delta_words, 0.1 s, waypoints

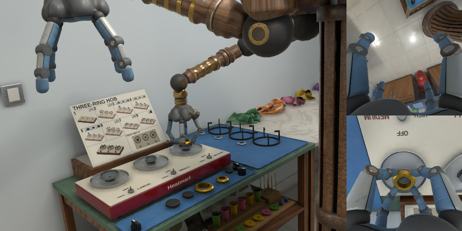R 4 539 1578, 1 100 0, -99 1 11, 58, tips 0 -40 178, 39 1 178, 0 38 178, -38 1 178. L -191 80 718, 0 100 0, 51 0 86, 195, tips 0 110 179, 110 0 179, 0 -110 179, -110 0 179. Base. Camera 661, -2 25 97, 100 10 0

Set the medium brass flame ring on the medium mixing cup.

R down 8 tipaway 0 close 14t500511496i482499493m500485494r517501493 L right 0 tipaway 0 B500500500
